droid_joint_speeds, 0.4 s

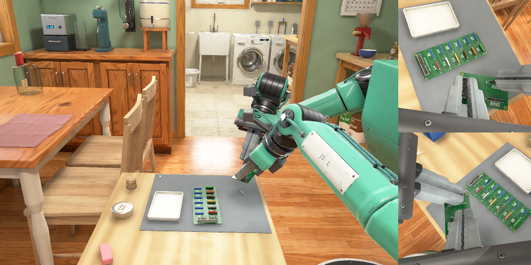R joints 57 13 -48 116 -127 92 18, 543 66 142, 36 55 -75, 84 -54 1, 1. L joints 77 49 -72 126 65 -70 -134, 557 114 119, 48 -40 -78, -53 -84 9, 8. Torso joints 488. Camera 662 802 498, 0 -93 -37, -100 -1 2

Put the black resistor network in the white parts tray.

[0.09, -0.03, 0.04, -0.02, 0.06, 0.06, 0.03, 1.00, 0.00, 0.00, 0.00, 0.00, 0.00, 0.00, 0.00, 1.00, 0.000]
